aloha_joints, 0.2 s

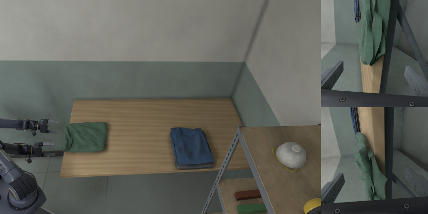R joints -75 101 -33 81 -44 70 58, 445 -3 14, 60 -78 -18, -11 14 -98, 110. L joints 47 84 47 77 31 32 -44, 622 109 14, 49 -85 -18, -9 16 -98, 110. Torso joints 519. Base. Camera -326 -1058 1603, 67 25 -70, 41 -91 8
[0.827, 1.471, 0.812, 1.349, 0.543, 0.555, -0.769, 1.00, -1.306, 1.771, -0.579, 1.406, -0.760, 1.222, 1.006, 1.00, 0.519, 0.000, 0.000, 0.000]

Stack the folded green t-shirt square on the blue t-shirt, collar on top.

[0.840, 1.506, 0.825, 1.329, 0.541, 0.582, -0.794, 1.00, -1.296, 1.796, -0.570, 1.379, -0.772, 1.254, 1.022, 1.00, 0.520, 0.000, 0.000, 0.000]
